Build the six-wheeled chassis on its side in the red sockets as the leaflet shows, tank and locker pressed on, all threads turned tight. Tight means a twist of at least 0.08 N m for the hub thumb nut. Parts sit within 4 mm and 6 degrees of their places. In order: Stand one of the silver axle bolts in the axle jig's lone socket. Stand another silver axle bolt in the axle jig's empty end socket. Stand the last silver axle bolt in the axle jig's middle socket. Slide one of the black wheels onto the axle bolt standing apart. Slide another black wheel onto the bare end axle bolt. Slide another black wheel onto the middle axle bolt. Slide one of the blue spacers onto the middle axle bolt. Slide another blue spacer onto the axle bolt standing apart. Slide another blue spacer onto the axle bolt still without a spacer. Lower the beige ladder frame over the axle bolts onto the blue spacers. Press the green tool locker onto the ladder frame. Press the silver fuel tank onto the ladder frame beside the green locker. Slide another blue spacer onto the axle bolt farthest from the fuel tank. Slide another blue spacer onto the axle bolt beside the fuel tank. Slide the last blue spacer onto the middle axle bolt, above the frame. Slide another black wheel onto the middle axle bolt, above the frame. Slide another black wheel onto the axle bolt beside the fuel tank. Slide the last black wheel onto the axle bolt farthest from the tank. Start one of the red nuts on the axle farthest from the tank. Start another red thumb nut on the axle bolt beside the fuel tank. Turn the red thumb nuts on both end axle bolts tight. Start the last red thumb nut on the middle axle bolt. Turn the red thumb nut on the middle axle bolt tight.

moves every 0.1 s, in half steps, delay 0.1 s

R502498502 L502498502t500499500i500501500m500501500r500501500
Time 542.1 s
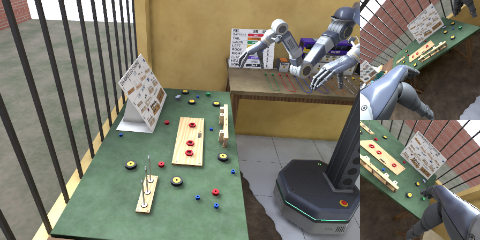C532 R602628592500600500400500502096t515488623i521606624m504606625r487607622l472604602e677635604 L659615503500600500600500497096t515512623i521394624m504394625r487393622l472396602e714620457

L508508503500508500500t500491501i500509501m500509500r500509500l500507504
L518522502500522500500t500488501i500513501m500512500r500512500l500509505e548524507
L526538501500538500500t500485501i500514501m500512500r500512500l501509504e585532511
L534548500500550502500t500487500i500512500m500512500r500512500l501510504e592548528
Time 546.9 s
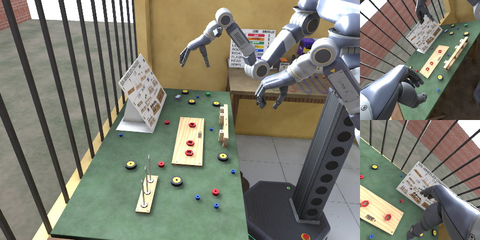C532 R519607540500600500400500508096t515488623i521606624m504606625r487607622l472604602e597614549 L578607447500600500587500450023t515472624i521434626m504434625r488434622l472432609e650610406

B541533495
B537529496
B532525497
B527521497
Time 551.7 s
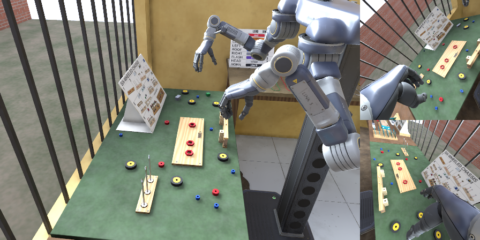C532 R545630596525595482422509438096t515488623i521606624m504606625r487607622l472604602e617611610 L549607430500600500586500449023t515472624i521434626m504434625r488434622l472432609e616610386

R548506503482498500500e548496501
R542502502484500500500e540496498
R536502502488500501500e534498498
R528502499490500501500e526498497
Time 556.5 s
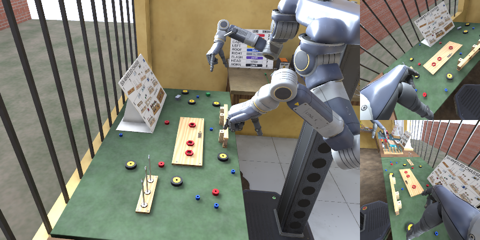C532 R559632596525590466423498437072t515488623i515605624m506544574r490541566l479539560e633610610 L556623431517597518591491460071t515513623i515396624m506457574r490460566l479461560e629617395

L522544520520488486500e534522544
L520542524519490488500e531524549
L517540530521490490500e527524553
L512538535523490490500e524524557
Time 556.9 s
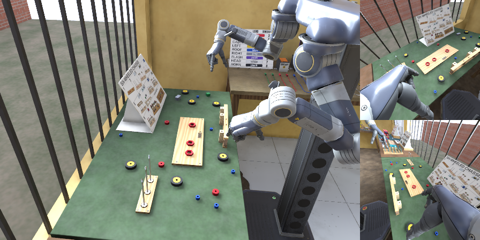C532 R559632596525590466423498437072t515488623i515605624m506544574r490541566l479539560e633610610 L560633436524591535593488466071t515513623i515396624m506457574r490460566l479461560e637622406

L508534543523490492500e518524560
L503530549523492494500e514524564
L497524550524492496500e505526565
L489516553524492500500e497524564
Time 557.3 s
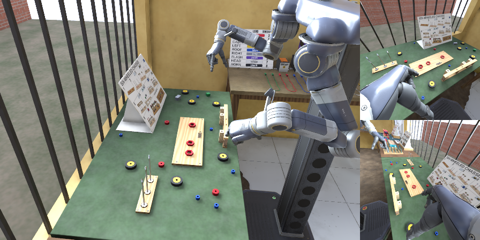C532 R559632596525590466423498437072t515488623i515605624m506544574r490541566l479539560e633610610 L561640447526581553595488471071t515513623i515396624m506457574r490460566l479461560e642628419

L480510554522494502500e491524563
L472504553522494504500e482524562
L464496553519496508500e476522560
L459488550517496512500e468520555
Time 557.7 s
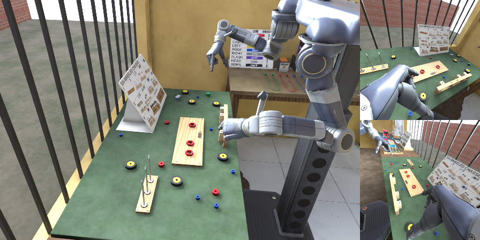C532 R559632596525590466423498437072t515488623i515605624m506544574r490541566l479539560e633610610 L556642460521571567596495474071t515513623i515396624m506457574r490460566l479461560e640633434

L453482545515496514500e463520550
L448476539512498515500e456518542
L444470532508498517500e450516533
L443468524504498517500e447514525
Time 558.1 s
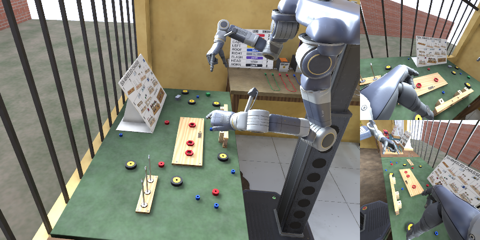C532 R559632596525590466423498437072t515488623i515605624m506544574r490541566l479539560e633610610 L544637471513565575597509476071t515513623i515396624m506457574r490460566l479461560e631638445

L442466516502498518500e444512516
R502498498 L443464510498500520500e445508508
L445466504494500519500e444506498
L446468496490498519500e447506489
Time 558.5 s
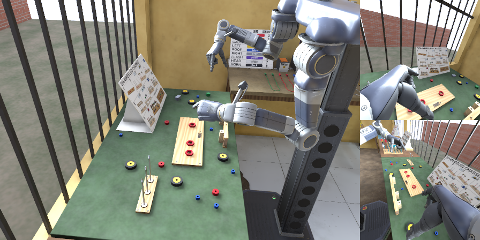C532 R559632596525590466423498437072t515488623i515605624m506544574r490541566l479539560e633610610 L530630475503567574595522476071t515513623i515396624m506457574r490460566l479461560e618640449

L451470491486498519500e450504481
L453476483484498516500e453500473
L458480478482498514500e457496467
L463486472478498514500e462494462
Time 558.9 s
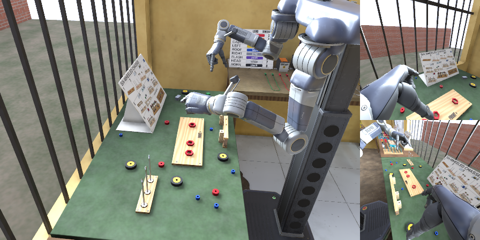C532 R559632596525590466423497437072t515488623i515605624m506544574r490541566l479539560e633610610 L518624472493575566591531474071t515513623i515396624m506457574r490460566l479461560e606641444

L465492468477498512500e468494457
L471498465477498510500e475492453
L476504461475496507500e481490452
L480508458476496504500e487488450
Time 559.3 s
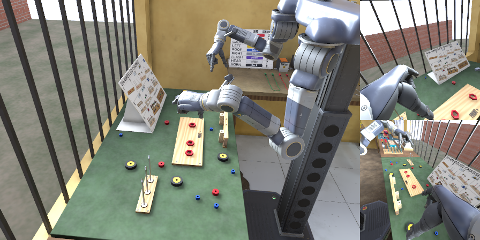C532 R559632596525590466423497437072t515488623i515605624m506544574r490541566l479539560e633610610 L510623465486585551589533469071t515513623i515396624m506457574r490460566l479461560e599639435

L484514456476496502500e491486449
L489518455476496502500e497486451
L493520453476496500500e501486454
L497522453478498498500e505484456
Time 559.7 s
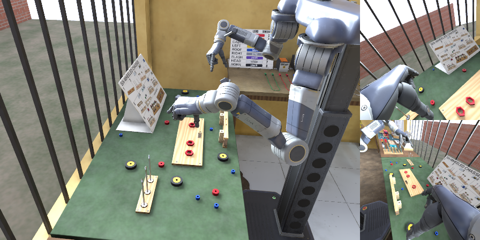C532 R559632596525590466423497437072t515488623i515605624m506544574r490541566l479539560e633610610 L506627454484593534590528466071t515513623i515396624m506457574r490460566l479461560e597637424

L501524454478498496500e508484459
L505526454480496496500e510484461
L506524456482496496500e512486465
L508522461484496494500e511486469
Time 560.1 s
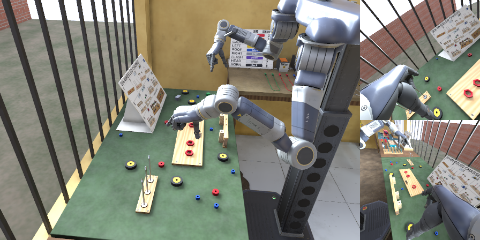C532 R559632596525590466423498437072t515488623i515605624m506544574r490541566l479539560e633610610 L506633443486597518591520464071t515513623i515396624m506457574r490460566l479461560e599633414

L508522465484498494500e511486473
L509520469486498497500e510488477
L509516473490498497500e510490481
L508512477492498497500e506492484
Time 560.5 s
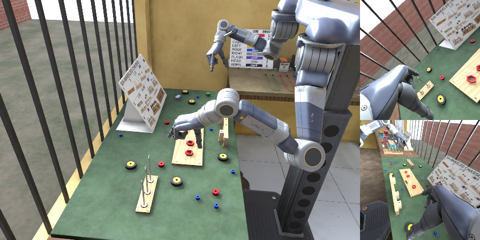C532 R559632596525590466423498437072t515488623i515605624m506544574r490541566l479539560e633610610 L508638436489599507593513465071t515513623i515396624m506457574r490460566l479461560e602630409

L508510483494500497500e503492488
L505506488496500498500e503494492
L503502494e500496496
hold
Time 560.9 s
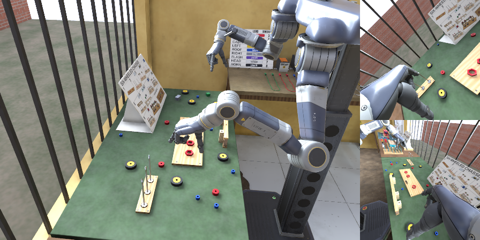C532 R559632596525590466423498437072t515488623i515605624m506544574r490541566l479539560e633610610 L509640432491600503593509465071t515513623i515396624m506457574r490460566l479461560e603629406

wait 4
L504498498
hold
hold
R502522498t500502501i500494502 L478506502t500497501i499502501
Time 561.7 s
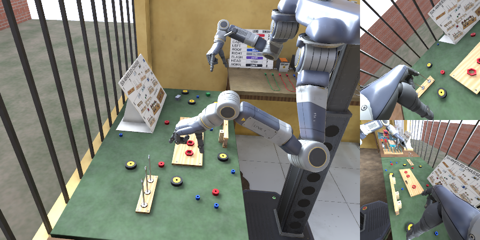C532 R559632596525590466423498437072t515488623i515605624m506544574r490541566l479539560e633610610 L509640432491600503593509465071t515513623i515396624m506457574r490460566l479461560e604629406

R502550500t500510501i500485501 L449516505t500489502i499511501
R500578500t500512501i500486501 L419526508t500489501i500512501
R500600500t500513501i500491500e505530472 L394532509t500488500i500512495
R500612498i500498500e503530472 L386534510t500491497i500510489
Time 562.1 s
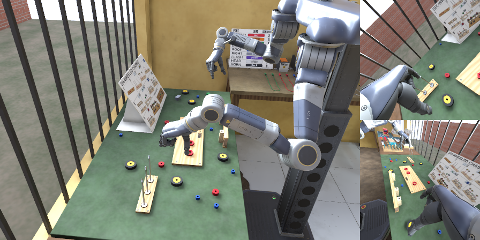C532 R559645596525590465423497437055t515497624i515590625m506544574r490541566l479539560e633615606 L495645434492600504593509464054t515502625i515408626m506457574r490460566l479461560e595626404

R502616500e497530472 L396534509500498502500t500490491i501512483
R502612500502500502500t500497499e493526475 L431536505t501488483i502510487
R502602500t500504501i500490500m500500499r500500499l500500499e488520481 L468538501t501491485i502510493
R504580498t500501500i500500499m500499500r500500501l501500500 L490526499t501489491i501510499
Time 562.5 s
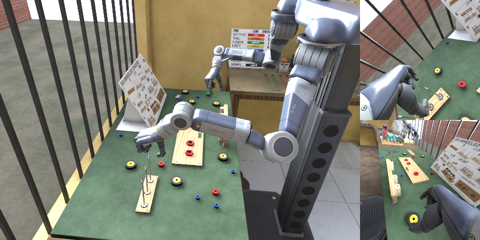C532 R558671596525590465423497437049t515502625i515589626m506544574r490541566l479539560e633621600 L476653435492600503593508465032t516487612i516424608m506457574r490460566l479461560e578619403

R504556498t500508500i500493500m500500499r500499500l500500499 L500512500t500490497i500505500
R502530500t500499499i500505500m500500501r500500501l500500501 Lt501489499i500505500
R500510500i500504500 Lt500500499i501502499
Lt500496498i501509496m500500498r500499498l500500498
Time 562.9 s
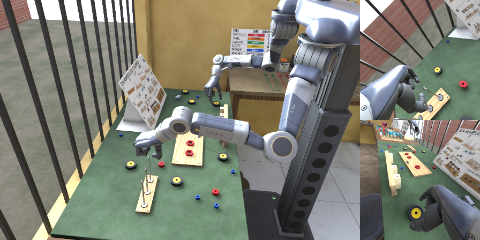C532 R559682596525591466423497437043t515507625i515586626m506544574r490540566l478539560e630624598 L475656435491600503593509465015t517475606i517432608m506457574r490460566l479461560e578620405

Lt500500501i500502500m500500501r500499500l501500500
Rm500500499 Lt501498501m500500501r500500501
Lt501499500i500500501m500500501l500500501
L502500500t500497500i500503501
L500508502t500495500i500504501
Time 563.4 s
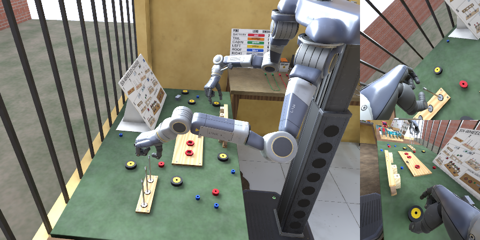C532 R558682596525591466423497437047t515504625i515589625m506544574r490540566l478539560e630624598 L475656435491600503593509465013t517474606i518435607m506457574r490460566l479461560e578620405

L500518504i500504500
L502524502t500496500i501505500
R502500500 L502526500i501505500
L502522500t500497500i501505500
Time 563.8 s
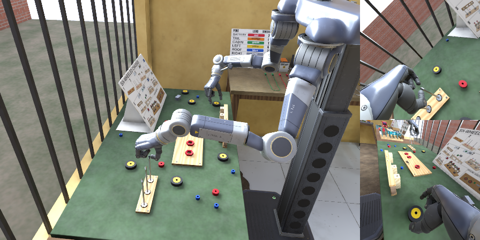C532 R558682596525591466423497437047t515504625i515589625m506544574r490540566l478539560e630624598 L475660436492600503593509465005t517469607i518440608m506457574r490460566l478461560e578621406

L502518500t500497500i500505500
L502510498t500497500i500505500
L502504498t500497500i500505500
Lt500497499
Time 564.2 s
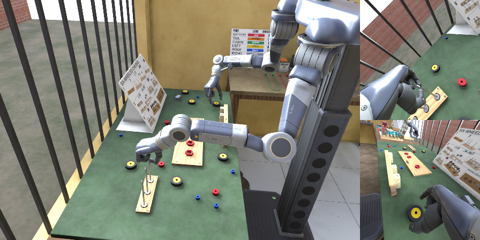C532 R558682596525591466423497437047t515504625i515589625m506544574r490540566l478539560e630624598 L475664436491600503593509465000t517465607i519446609m506457574r490460566l478461560e579622407

Lt500499499i500502498l501500499
Lt501497497i501504496m500500498r500500498l501500497
Lt501496497i501505496m500500497r500500497
Lm500500497r500500497l501500497
Lt500495498i501505498m500500497r500500497l501500497
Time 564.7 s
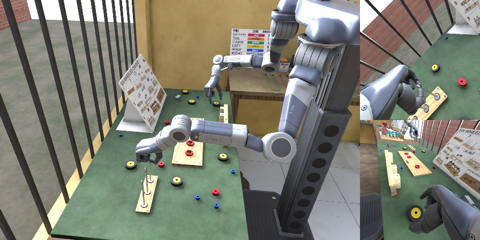C532 R558682596525591466423497437047t515504625i515589625m506544574r490540566l478539560e630624598 L475664436491600503593509465000t518464606i519448607m506457572r490460564l479461558e579622407

Lm500500497r500500497
Lm500500497r500500497l500500498
Lt501496498i501504498
Lt500499499i500501499m500500501r500500501l500500501
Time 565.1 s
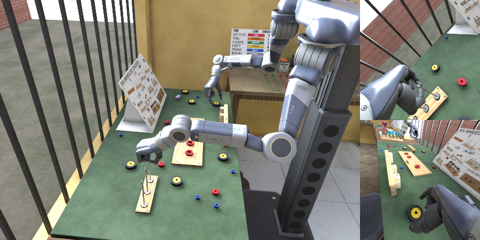C532 R558682596525591466423497437047t515504625i515589625m506544574r490540566l478539560e630624598 L475664436491600503593509465000t517464606i519448608m506457568r490460561l479461555e579622407

Lt500501500i500499500m500500502
Lt500502500i499498500
Lt500503500i499497500
L502500500t500504500i499496500
L504500502t500505500i499491500m500500502r500500502l500500502
